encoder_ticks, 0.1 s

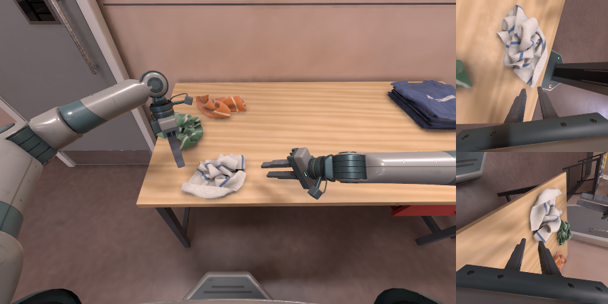R joints 79 62 -112 132 30 -27 -45, 510 -146 883, 42 63 -65, 39 52 76, 34. L joints 69 38 -71 100 99 -102 -1, 520 168 923, -37 -16 -92, -82 -41 40, 30. Torso joints 719. Base. Head 0 50. Camera 132 -1 1439, 64 0 -77, 0 -100 0
2946,2753,774,3549,2394,1739,1539,34,2838,2476,1245,3186,3171,892,2037,30,719,0,0,2048,2047,2618

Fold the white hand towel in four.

2934,2738,746,3497,2381,1852,1480,34,2854,2452,1191,3165,3177,890,1921,30,718,0,0,2048,2047,2618
